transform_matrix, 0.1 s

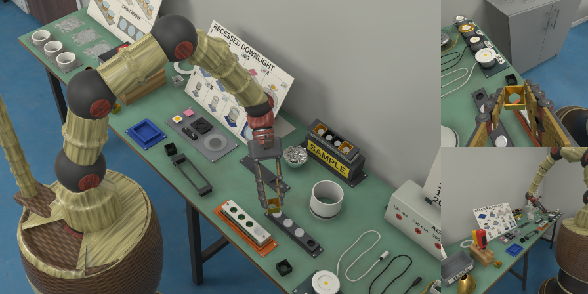R 381 -366 971, -52 -55 -65, -73 69 1, 34. Base. Camera -492 -838 2287, 54 40 -74, 59 -81 -1
matrix: -0.446 -0.727 -0.521 0.381 -0.479 0.686 -0.547 -0.366 0.756 0.006 -0.655 0.971; gripper: 0.034
base: 0.000 0.000 0.000

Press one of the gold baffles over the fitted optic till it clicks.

matrix: -0.312 -0.876 -0.368 0.362 -0.576 0.482 -0.660 -0.353 0.756 0.006 -0.655 0.952; gripper: 0.026
